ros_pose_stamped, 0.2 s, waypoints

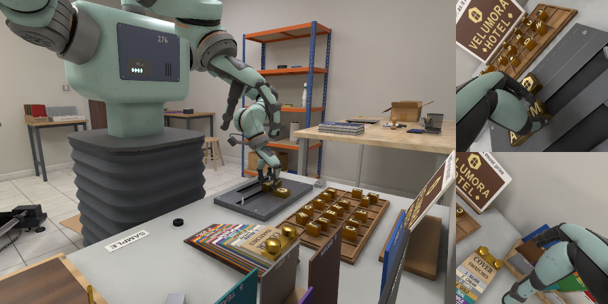R 468 -86 250, 0 0 -100, 100 0 0, 81, tips 13 -10 103, 18 89 104, 3 90 105. L 324 214 37, -10 2 -99, -99 -2 10, 11, tips 13 -23 104, 14 -56 105, 5 -37 53. Base. Camera 713 -421 303, -64 74 -22, 76 65 0
right_pose: {position: {x: 0.4675, y: -0.0856, z: 0.2502}, orientation: {x: -0.707, y: -0.707, z: 0.002, w: 0.000}}
right_gripper: {position: 0.0806}
right_thumb: {thumb_x: 0.0126, thumb_y: -0.0103, thumb_z: 0.1033}
right_index: {index_x: 0.0178, index_y: 0.0890, index_z: 0.1043}
right_middle: {middle_x: 0.0034, middle_y: 0.0896, middle_z: 0.1053}
left_pose: {position: {x: 0.3236, y: 0.2136, z: 0.0370}, orientation: {x: 0.713, y: -0.699, z: -0.043, w: 0.031}}
left_gripper: {position: 0.0110}
left_thumb: {thumb_x: 0.0132, thumb_y: -0.0231, thumb_z: 0.1040}
left_index: {index_x: 0.0135, index_y: -0.0560, index_z: 0.1048}
left_middle: {middle_x: 0.0055, middle_y: -0.0374, middle_z: 0.0531}
base: {forward: 0.0000, left: 0.0000, turn_left: 0.000}

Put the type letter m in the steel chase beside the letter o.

left_pose: {position: {x: 0.3243, y: 0.2146, z: 0.0345}, orientation: {x: 0.714, y: -0.699, z: -0.025, w: 0.014}}
left_gripper: {position: 0.0000}
left_thumb: {thumb_x: 0.0142, thumb_y: -0.0346, thumb_z: 0.1010}
left_index: {index_x: 0.0148, index_y: -0.0449, index_z: 0.1018}
left_middle: {middle_x: 0.0055, middle_y: -0.0370, middle_z: 0.0534}
